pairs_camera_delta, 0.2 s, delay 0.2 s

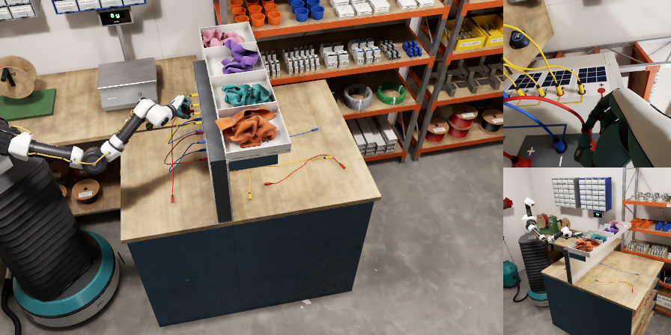R -265 -246 2110, 69 21 69, -18 -87 45, 2, tips 20 34 107, 18 57 108, 6 46 61, -10 44 55, -22 42 50. Base. Camera 1691, -3 -68 -73

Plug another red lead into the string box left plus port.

position x=+13 y=-2 z=+0 rotation rx=-0.5 ry=-1.4 rz=-1.0 grip=-2 thumb thumb_x=+0 thumb_y=+13 thumb_z=-8 index index_x=+2 index_y=-11 index_z=-7 middle middle_x=+0 middle_y=+0 middle_z=+1 ring ring_x=+0 ring_y=+0 ring_z=+1 little little_x=+0 little_y=+0 little_z=+0 | base forward=+0 left=+0 turn_left=+0.0
